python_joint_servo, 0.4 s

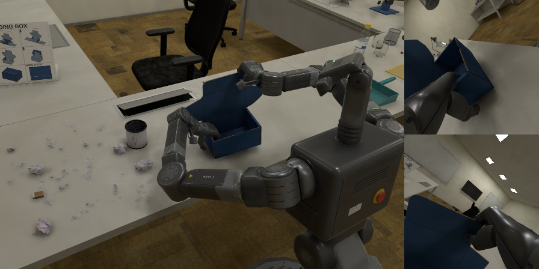R joints 108 17 -82 109 24 -107 87, 579 -26 298, 60 -13 -79, 77 -17 61, 0, tips 15 39 123, 21 53 125, 3 54 125, -12 49 121, -28 51 109. L joints 71 35 -59 76 106 -73 -75, 556 111 24, 10 -20 -98, 20 96 -17, 29, tips 15 -25 124, 21 -69 126, 4 -69 126, -13 -69 121, -28 -71 109. Torso joints 180. Base. Camera -370 760 963, 66 -43 -61, -51 -86 6
right.servo_j([1.881, 0.297, -1.436, 1.904, 0.427, -1.859, 1.526])
right.gripper.move(0.000)
right.move_thumb(0.015, 0.039, 0.123)
right.move_index(0.021, 0.053, 0.125)
right.move_middle(0.003, 0.054, 0.125)
right.move_ring(-0.012, 0.049, 0.121)
right.move_little(-0.028, 0.051, 0.109)
left.servo_j([1.233, 0.604, -1.025, 1.320, 1.843, -1.280, -1.307])
left.gripper.move(0.029)
left.move_thumb(0.015, -0.025, 0.124)
left.move_index(0.021, -0.069, 0.126)
left.move_middle(0.004, -0.069, 0.126)
left.move_ring(-0.013, -0.069, 0.121)
left.move_little(-0.028, -0.071, 0.109)
torso.move(0.180)
base.move(0.000, 0.000, 0.000)

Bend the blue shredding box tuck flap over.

right.servo_j([1.867, 0.286, -1.566, 2.000, 0.199, -1.920, 1.609])
right.move_thumb(0.017, 0.053, 0.118)
right.move_index(0.021, 0.046, 0.122)
right.move_middle(0.004, 0.048, 0.123)
right.move_little(-0.028, 0.052, 0.109)
left.servo_j([1.228, 0.604, -1.026, 1.321, 1.840, -1.275, -1.313])
left.gripper.move(0.028)
left.move_index(0.021, -0.069, 0.125)
